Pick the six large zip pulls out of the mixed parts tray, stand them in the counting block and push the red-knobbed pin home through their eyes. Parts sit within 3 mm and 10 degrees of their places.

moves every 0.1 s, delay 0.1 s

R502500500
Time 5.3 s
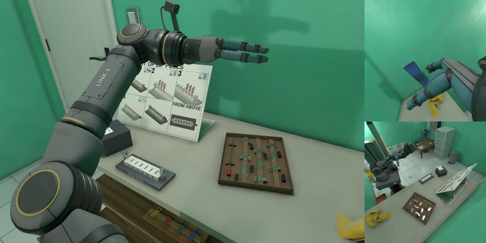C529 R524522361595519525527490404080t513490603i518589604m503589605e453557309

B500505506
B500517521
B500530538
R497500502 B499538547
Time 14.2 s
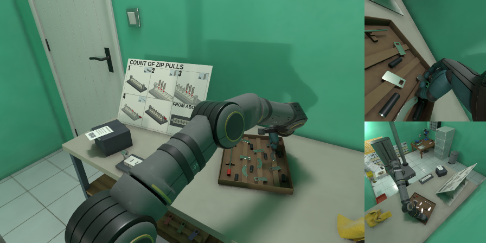C529 R571623427501600504516496599004t515527590i515551592m506537562e511554353

Rt500499500i500499500
Rt500501499i500496498m500500499
Rt500504497i501494496m500500497
Rt500505497
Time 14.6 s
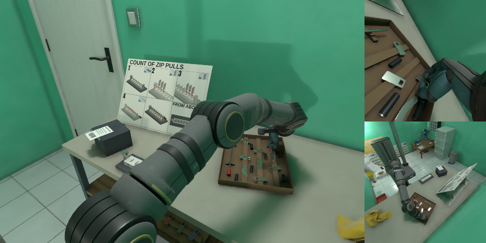C529 R571623427501600504516496599004t515526590i515550591m506537561e511554353

Rt501507497i501493497m500500497
Rm500500497
hold
Rm500500497
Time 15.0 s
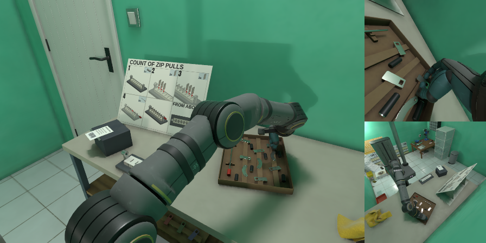C529 R571623427501600504516496599004t515526590i515550592m506537558e511554353

R500498500
R500496500
R500491500m500500498
R500486499
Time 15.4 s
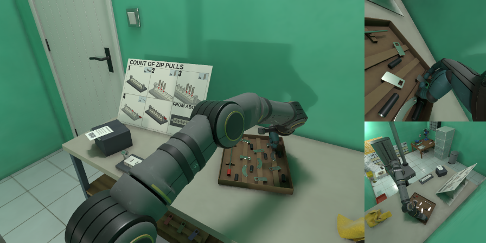C529 R571622427501600504516496599004t515526590i515549592m506537555e511554353

R500486499
R500490499m500501498
R500496500
hold
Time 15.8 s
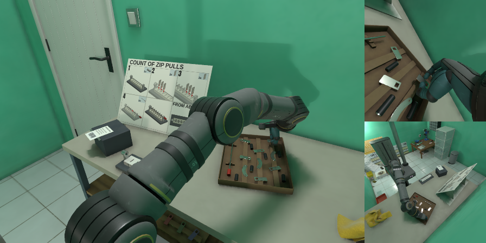C529 R571618427501600504516496599005t515526590i515549592m506538553e510552352

hold
hold
R494489499
R486478497499499500500e487477502
R471468492495495500500
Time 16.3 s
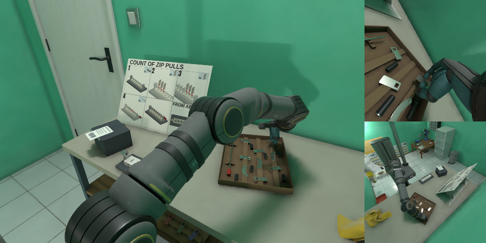C529 R570616427501600504516496599005t515526590i515549592m506538553e508548352

R458467486489492501500
R447471479482489502500
R441478476477489502500
R437486478479489502500
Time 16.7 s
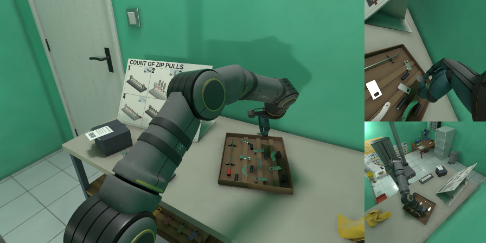C529 R557606422501600492507507599005t515526590i515549592m506538553e499537352

R434492484484489502500
R432498494494490503500
R431503503504492503500
R432508511513494503500
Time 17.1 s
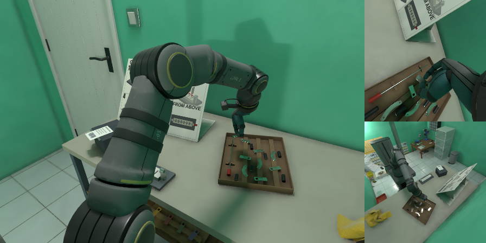C529 R531603414502597474492526596005t515526590i515549592m506538553e483523346

R434513516517494502500
R439520518518495502500e489489487
R445526516515495501500
R455532511510496501500
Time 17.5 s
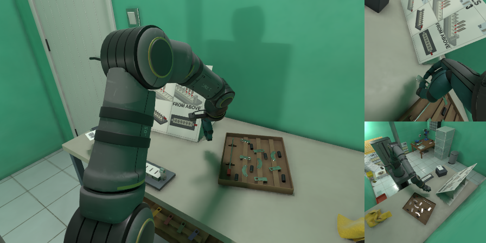C529 R506609419500600495485505599005t515526590i515549592m506538553e478518340

R465534506506496500500
R477532503
R486527501
R493520500
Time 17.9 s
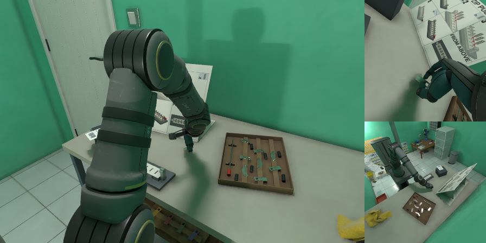C529 R494621422500600502481498598005t515526590i515549592m506538553e481520343

R497514499
R499508500
hold
R501500500
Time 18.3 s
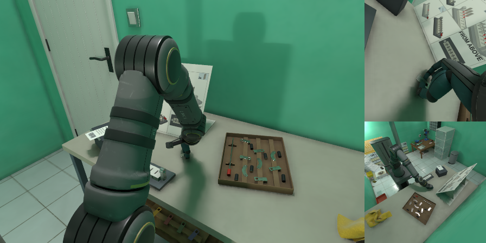C529 R492626421500600502481498598005t515526590i515549592m506538553e483522345

hold
hold
hold
R501499500t500506498i501495498
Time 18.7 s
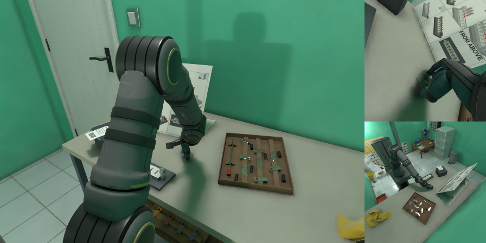C529 R492626421500600502481498598005t515526590i515549592m506538553e483522345

R501498500t500502499i500498499
Rt500499500i500501500
R500497500t500498500
R500494500t500497500i500503500
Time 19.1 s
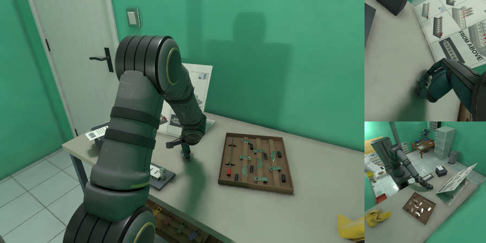C529 R492625421500600502481498598005t515526590i515550592m506538553e482522345

R501490500500500501500t499495500i499506500m500499502
R501487500499500506500t499497500m500499506
R501486500498500512500m500498506
R502489500496500521500m500499506
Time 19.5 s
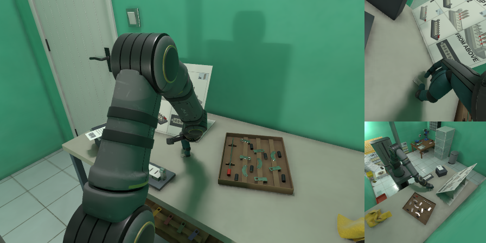C529 R492621422493600501481498598011t514522590i514556592m506536557e482521344

R503493500495499528500m500500504
R504498499494499530500m500501503
R503500499495499529500
R502501499495500524500
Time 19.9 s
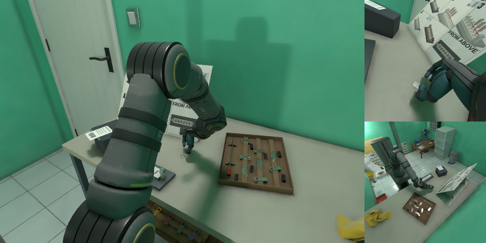C529 R492619421460591492480499598012t514522590i514556592m506537561e488527349

R502503500496500520500m500500501
R501506500498500514500
R501509500499500509500
hold
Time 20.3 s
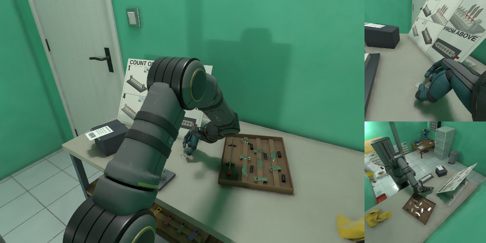C529 R492621421442581488480500598012t514522590i514556592m506537562e494533352

R500503500500500502500
hold
hold
hold
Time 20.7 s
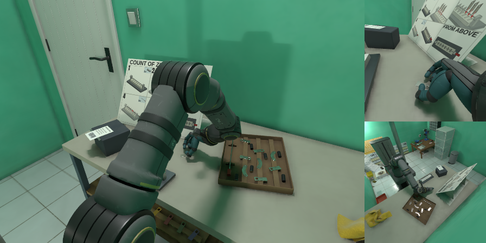C529 R491622421441580488480500598012t514522590i514556592m506537562e494534353

R501501498500501500500
R501503496500502500500
R501507496
R501509498
R501509500
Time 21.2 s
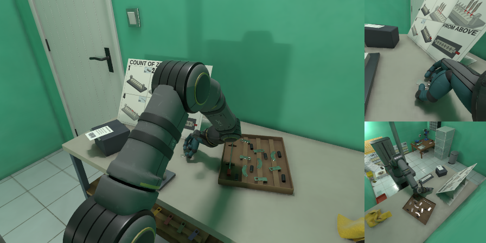C529 R492624420441580489482500598012t514522590i514556592m506537562e495535353

R501507500
R501504500
hold
Rt500501500
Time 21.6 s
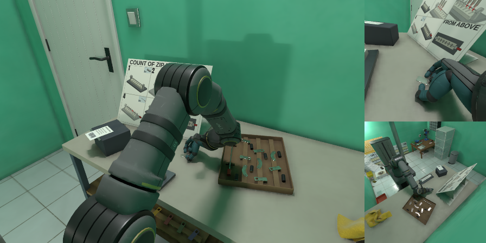C529 R492626420441580489482500598011t515523590i514556591m506537562e496536353

hold
Ri500501500
Rt500503500i500497500
Rt500505500i500495500
hold
Ri501495500
Ri501495500
hold
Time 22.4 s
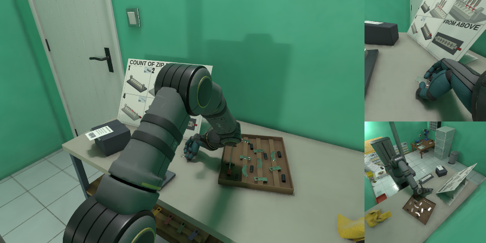C529 R492626420441580489482500598004t515527590i515551592m506537562e496536353

R500500499t499498500i500499500
R500498499t500502499i500497498m500500499
R500495499t500505497i501495496m500500497
R500491500
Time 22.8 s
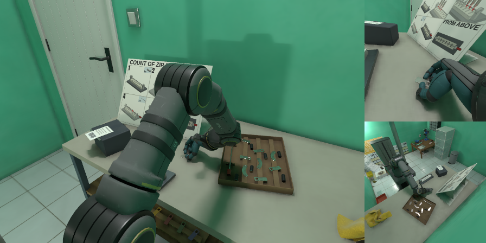C529 R492626420441580489482500598004t515526590i515549592m506537562e495535353

R500488500t501505498i501495498m500500497e493493498
R500490500t500504499i500497500m500500497
hold
Ri500497499m500500497
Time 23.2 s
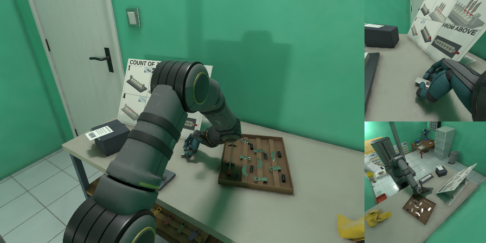C529 R492622420441580489482500598004t515526590i515549592m506537558e494534352

Rt501503499
hold
R501498499
R500487498500501498500
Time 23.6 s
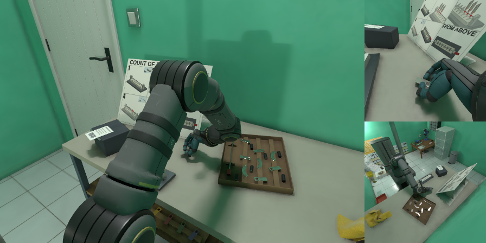C529 R492622420441580489482500598004t515526591i515549592m506537556e494533352

R498474497499502496500
R493459495495505487500
R489451492491508479500t500504498
R486453490490510475500t500505498i501495497m500501499
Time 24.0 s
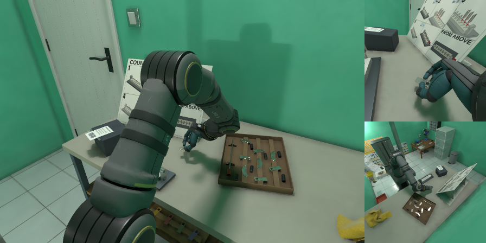C529 R491614419446583489485503599004t515526591i515549592m506537556e489527348

R487461488490510476500m500501498
R488472488490508478500t500506498i501494497
R489479488490507480500t500507497i501494496m500500498
R490485488491506481500
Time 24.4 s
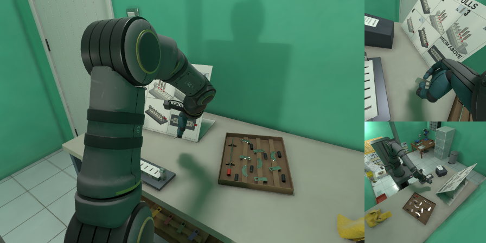C529 R487599414475595483502518598004t515526591i515549592m506538554e472513332

R490488488492506482500t501508496i502492496
R490491488493505483500
R490493488493505483500
R490496488494505482500
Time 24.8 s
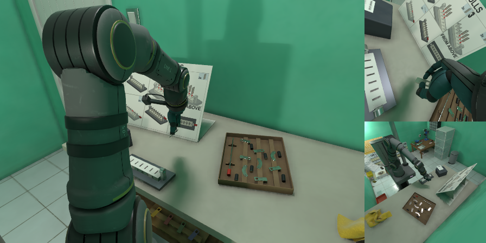C529 R484595410493597477512524596004t515526591i516549592m506538553e469511326

R490497488495506482500t500508497i500493497
R489499487496506481500t501507497i500494497
R489500487496506480500t501506497i500495497
R488503486497507477500t501507497i501494497
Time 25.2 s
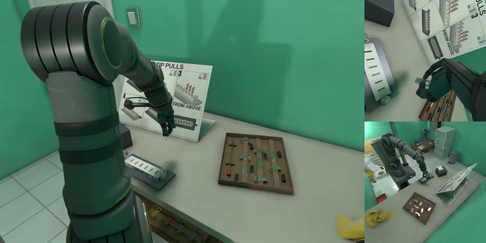C529 R480594404517594470527525593004t515526591i516549592m506537553e465509322

R486505486497509475500i501493496
R485510485498510473500t500508496
R484514485499511471500
R485518485499511471500
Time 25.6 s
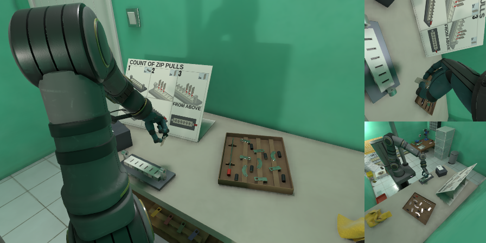C529 R476596398542584465543515589004t516526591i515549592m506537553e459511325

R486522487498510473500e461520532
R489526489497509479500
R491527492497506485500t500507497
R495525494498504492500i501494497
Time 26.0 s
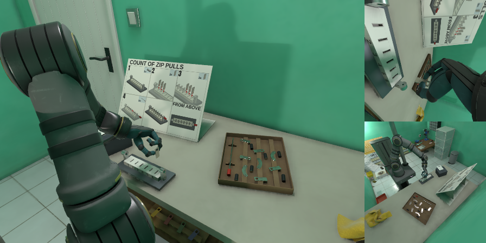C529 R472604393562566458556500583004t515526591i515549592m506537553e445518336

R498521497i501493496
Rt500508496
R501505500t500506497i501495497
Rt500504498i501496498
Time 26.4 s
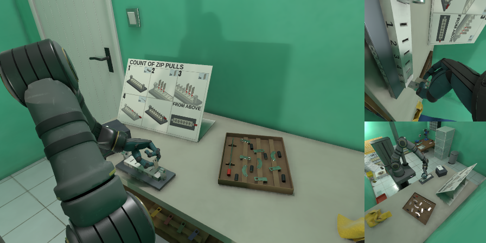C529 R471611392564563456558497581004t515526591i515549592m506537553e442522339

Rm500500501
Rm500500502
hold
hold
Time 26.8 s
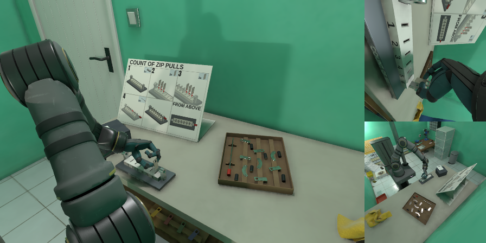C529 R471611392564563456558498581004t515526591i515549592m506537554e442522339

hold
R502499499
hold
hold
hold
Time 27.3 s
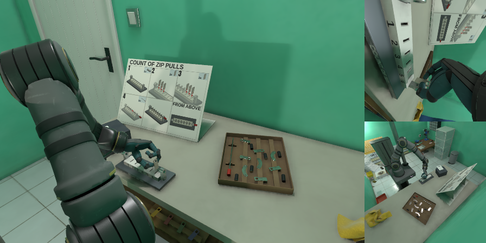C529 R471611392564563456558498581004t515526591i515549592m506538555e442522339

R500505500501499503500
R500509500503498505500
R500511500503498505500
R501510500
R501509500
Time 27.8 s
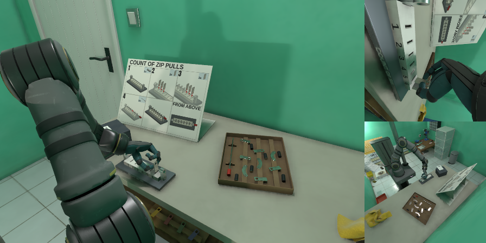C529 R471614392562567459557498582004t515526591i515549592m506538555e442522339

R501508500
R501506500t501505498
Rt502506498i501495497
Ri501494497m500500499
